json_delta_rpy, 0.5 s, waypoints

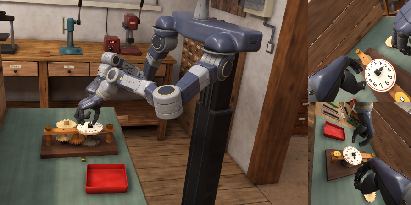R 422 -180 152, 0 0 -100, 82 57 0, 15, tips 15 32 124, 23 61 125, 6 61 125, -10 42 56, -22 42 51. L 509 -27 158, 0 0 -100, -91 41 0, 29, tips 15 -25 124, 24 -69 125, 6 -69 125, -10 -40 66, -21 -39 60. Base. Camera 870 1187 777, -44 -81 -38, -89 45 9

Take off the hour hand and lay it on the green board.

{"right": {"position": {"x": -27.5, "y": -47.9, "z": -63.9}, "rotation": {"roll": -0.7, "pitch": -0.2, "yaw": -16.2}, "grip": 0.00, "thumb": {"thumb_x": 0.9, "thumb_y": 11.4, "thumb_z": -3.3}, "index": {"index_x": -0.7, "index_y": -4.9, "index_z": -1.5}, "middle": {"middle_x": -0.3, "middle_y": -4.5, "middle_z": -1.9}, "ring": {"ring_x": -0.1, "ring_y": 0.2, "ring_z": -0.1}, "little": {"little_x": 0.7, "little_y": -0.8, "little_z": 0.6}}, "left": {"position": {"x": -21.8, "y": -42.6, "z": 0.1}, "rotation": {"roll": 0.1, "pitch": 0.0, "yaw": 11.9}, "thumb": {"thumb_x": 0.2, "thumb_y": 0.2, "thumb_z": -0.1}, "index": {"index_x": 0.0, "index_y": -0.1, "index_z": 0.0}, "middle": {"middle_x": 0.2, "middle_y": -0.1, "middle_z": -0.3}, "ring": {"ring_x": -0.1, "ring_y": 0.1, "ring_z": -0.2}, "little": {"little_x": 0.2, "little_y": 0.0, "little_z": 0.1}}, "base": {"forward": 0.1, "left": 0.1, "turn_left": 0.0}}
